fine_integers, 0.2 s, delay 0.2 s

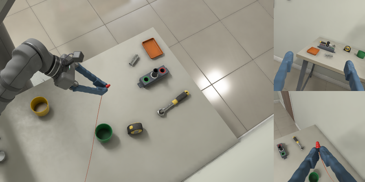R 668 -267 532, 78 15 -61, 36 -90 25, 3. L 423 422 150, 88 -47 -7, -46 -88 11, 124. Camera 807 -657 1495, -3 40 -92, 95 30 10
66790,-26687,53245,26772,6874,13683,309,42269,42189,14966,20051,-3814,18163,12400

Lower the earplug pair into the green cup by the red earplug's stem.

66990,-27164,58677,26441,3104,15695,0,42272,42189,14968,20048,-3817,18163,12400
